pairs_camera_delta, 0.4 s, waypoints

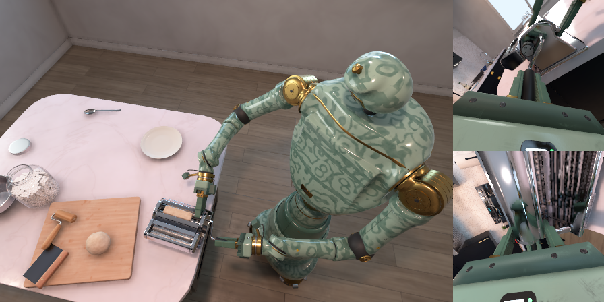R -100 234 974, -14 98 -15, 12 16 98, 54. L -27 329 943, -99 -3 17, 17 0 99, 21. Camera 1017, 2 -59 -81

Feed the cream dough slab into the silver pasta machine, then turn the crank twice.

R: position x=-3 y=+5 z=+10 rotation rx=+2.2 ry=+0.6 rz=-0.2 grip=-25 | L: position x=+6 y=-2 z=+30 rotation rx=+14.0 ry=+7.0 rz=-1.1 grip=-9
